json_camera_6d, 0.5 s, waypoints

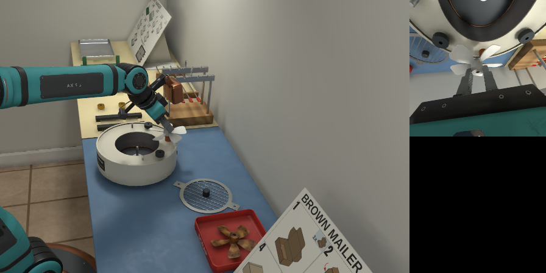R -120 -34 1322, 41 58 70, -52 -48 70, 24. Camera 837, 8 -84 -53
{"arm": {"position": [-0.120, -0.034, 1.322], "rotation": [-0.747, 0.657, -0.099, -0.520, -0.485, 0.703], "gripper": 0.024}}

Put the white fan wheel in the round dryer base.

{"arm": {"position": [-0.218, -0.014, 1.324], "rotation": [-0.833, 0.551, 0.045, -0.307, -0.528, 0.792], "gripper": 0.015}}
